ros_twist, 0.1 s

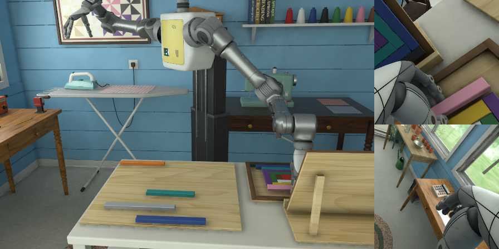R 496 -329 548, 0 0 -100, 100 0 0, 104, tips 9 -10 133, 25 112 135, 7 113 135, -11 113 131. L 85 787 30, -22 -31 -93, -56 -74 38, 21, tips 15 -31 134, 26 -68 135, 7 -69 135, -11 -45 65. Base. Camera 948 1423 604, -51 -80 -31, -84 54 -2

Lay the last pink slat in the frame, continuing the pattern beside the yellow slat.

right_twist: {linear: {x: 0.000, y: 0.000, z: 0.000}, angular: {x: 0.00, y: 0.00, z: 0.00}}
right_gripper: {position: 0.104}
right_thumb: {thumb_x: 0.000, thumb_y: 0.000, thumb_z: 0.000}
right_index: {index_x: 0.000, index_y: 0.000, index_z: 0.000}
right_middle: {middle_x: 0.000, middle_y: 0.000, middle_z: 0.000}
right_ring: {ring_x: 0.000, ring_y: 0.000, ring_z: 0.000}
left_twist: {linear: {x: -0.005, y: -0.009, z: 0.014}, angular: {x: 0.00, y: 0.00, z: 0.00}}
left_gripper: {position: 0.023}
left_thumb: {thumb_x: 0.000, thumb_y: 0.000, thumb_z: 0.000}
left_index: {index_x: 0.000, index_y: -0.017, index_z: -0.005}
left_middle: {middle_x: 0.000, middle_y: 0.000, middle_z: 0.000}
left_ring: {ring_x: 0.000, ring_y: 0.000, ring_z: 0.000}
cmd_vel: {linear: {x: 0.000, y: 0.000}, angular: {z: 0.00}}
